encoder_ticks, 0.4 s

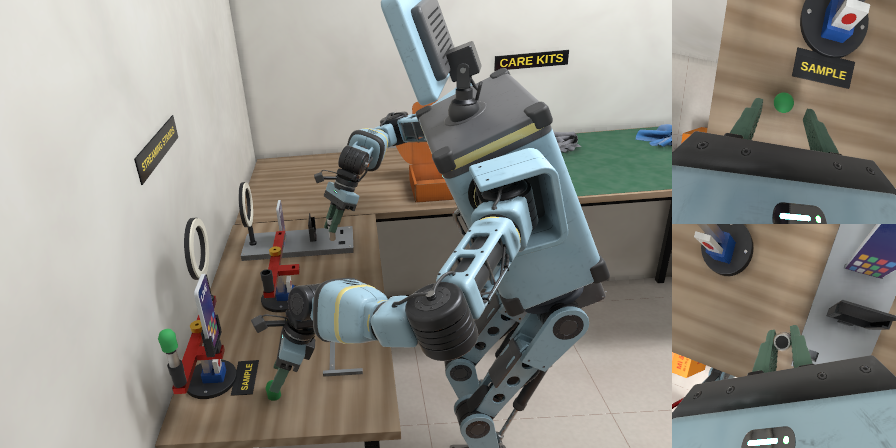R joints 80 63 -69 133 -123 72 -141, 440 -216 912, 40 23 -89, 50 -86 0, 19. L joints 99 62 -95 106 -123 58 -126, 550 340 858, 45 -1 -90, -1 -100 0, 58. Torso joints 438. Base. Camera 342 1261 1703, 5 -88 -47, -100 -1 -9
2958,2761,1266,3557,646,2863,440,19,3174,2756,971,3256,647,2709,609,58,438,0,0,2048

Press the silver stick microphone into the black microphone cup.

3065,2550,1256,3475,664,2995,522,0,3171,2755,970,3254,647,2706,609,58,439,0,0,2048
